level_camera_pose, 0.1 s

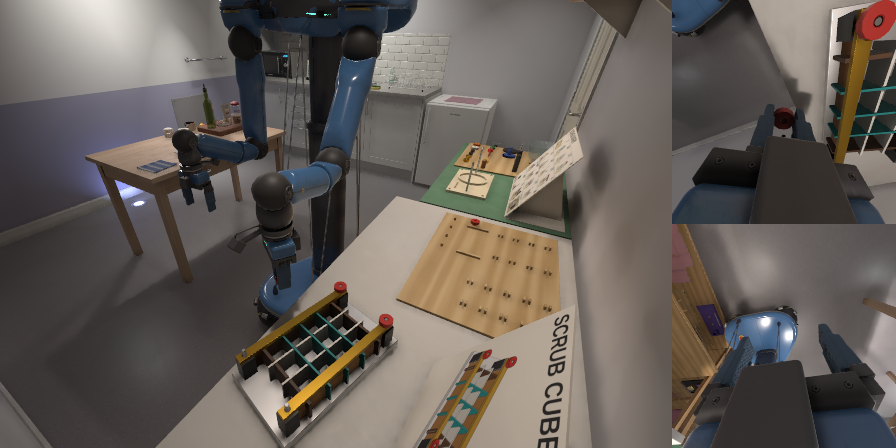R -471 519 962, 0 100 0, -90 0 44, 94. L -120 485 541, 0 100 0, 43 0 -90, 28. Base. Camera 1400, 1 53 85, 100 -1 0
R382630491500600500410500544094 L470621385500600500543500410028 B500500500

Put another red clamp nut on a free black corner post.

L458620380499600500554500416000
